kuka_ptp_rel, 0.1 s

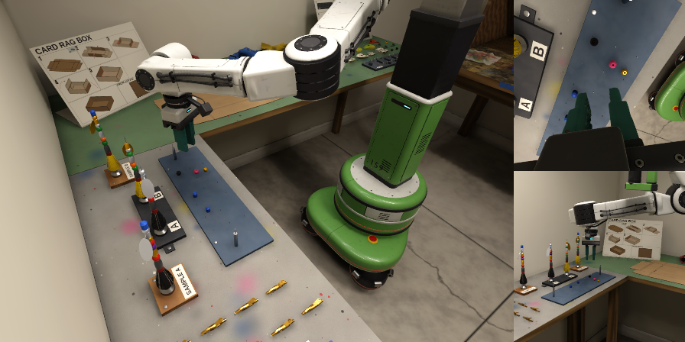R joints -35 79 97 88 -79 -83 1, 818 -104 960, 0 0 -100, -82 -57 0, 25. Torso joints 507. Base. Camera 1029 573 1447, -42 -63 -65, -84 55 0

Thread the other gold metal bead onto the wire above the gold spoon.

PTP_REL {A1 -0.38, A2 -1.62, A3 1.04, A4 1.39, A5 2.05, A6 0.56, A7 -5.30}
